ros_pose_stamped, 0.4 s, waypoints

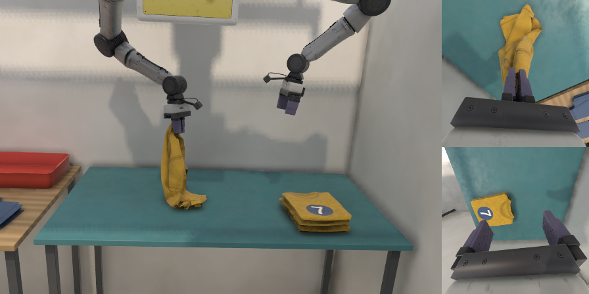R 162 -375 380, -2 17 -98, 99 13 0, 94. L 175 34 276, -11 -11 -99, -72 69 0, 5. Base. Camera -1334 -50 668, 96 -5 -29, -4 -100 5
right_pose: {position: {x: 0.1624, y: -0.3755, z: 0.3800}, orientation: {x: -0.657, y: -0.749, z: -0.058, w: 0.066}}
right_gripper: {position: 0.0940}
left_pose: {position: {x: 0.1752, y: 0.0336, z: 0.2759}, orientation: {x: 0.393, y: -0.916, z: 0.030, w: 0.074}}
left_gripper: {position: 0.0054}
base: {forward: 0.0000, left: 0.0000, turn_left: 0.000}

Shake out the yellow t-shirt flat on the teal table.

right_pose: {position: {x: 0.1625, y: -0.3757, z: 0.3802}, orientation: {x: -0.663, y: -0.744, z: -0.058, w: 0.064}}
left_pose: {position: {x: 0.2116, y: 0.0722, z: 0.2444}, orientation: {x: 0.394, y: -0.918, z: 0.020, w: 0.051}}
left_gripper: {position: 0.0070}
